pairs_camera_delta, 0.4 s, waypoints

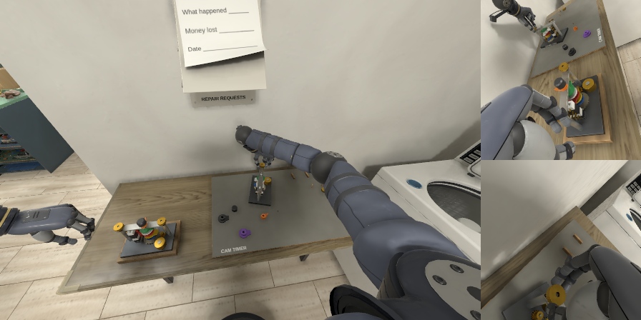R 107 22 784, -1 76 65, 94 -22 27, 21, tips 16 28 124, 24 64 125, 6 63 125, -10 42 56, -22 42 51. L -459 222 458, 6 74 67, -85 39 -36, 18, tips 15 -30 124, 24 -63 126, 6 -63 125, -10 -40 66, -21 -39 60. Base. Camera 1509, 0 -76 -65

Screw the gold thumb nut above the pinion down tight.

R: position x=-1 y=+0 z=+0 rotation rx=+0.0 ry=-1.7 rz=-1.6 grip=+3 thumb thumb_x=+0 thumb_y=-2 thumb_z=+0 index index_x=+0 index_y=+2 index_z=+0 middle middle_x=+0 middle_y=+2 middle_z=+0 ring ring_x=+0 ring_y=-1 ring_z=+0 little little_x=+0 little_y=+0 little_z=+0 | L: position x=+0 y=+0 z=+0 grip=+1 thumb thumb_x=+0 thumb_y=+0 thumb_z=+0 index index_x=+0 index_y=+0 index_z=+0 middle middle_x=+0 middle_y=-1 middle_z=+0 ring ring_x=+0 ring_y=+0 ring_z=+0 little little_x=+0 little_y=+0 little_z=+0 | base forward=+0 left=+0 turn_left=+0.0
